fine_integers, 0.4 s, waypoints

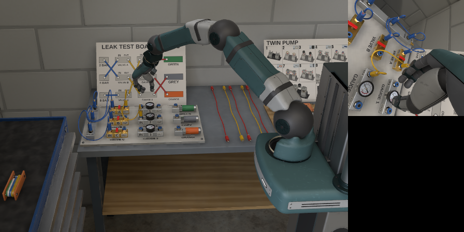R 492 -550 973, -30 -17 -94, 89 -40 -21, 26, tips 15 26 124, 24 67 125, 7 67 125. Base. Camera 478 1038 1797, -5 -85 -52, -100 6 0
49240,-54997,97313,-25504,-17052,5368,2554,1490,2650,12442,2359,6704,12535,685,6704,12536,0,0,0

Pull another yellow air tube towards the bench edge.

36607,-50382,99418,-23981,-11435,3628,2577,1486,2676,12446,2357,6708,12533,687,6707,12532,-2,0,0
